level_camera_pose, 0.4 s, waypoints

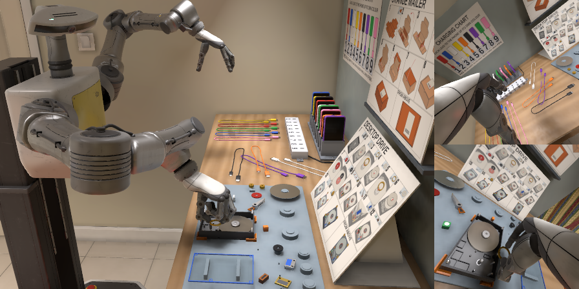R -18 598 917, 3 100 -8, 95 -5 -29, 12, tips 16 30 122, 18 69 124, 7 47 73, -11 45 65. L -19 327 1559, 0 100 0, -100 0 9, 104, tips 9 10 133, 25 -112 135, 6 -113 135, -11 -113 131. Base. Camera 662, -1 38 92, 100 2 0
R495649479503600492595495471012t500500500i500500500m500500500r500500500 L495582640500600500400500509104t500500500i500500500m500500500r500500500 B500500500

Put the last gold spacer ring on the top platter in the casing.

R508654490500599483596495471000t501508497i502490496m500501496r500501496 L496582640500600500400500509104
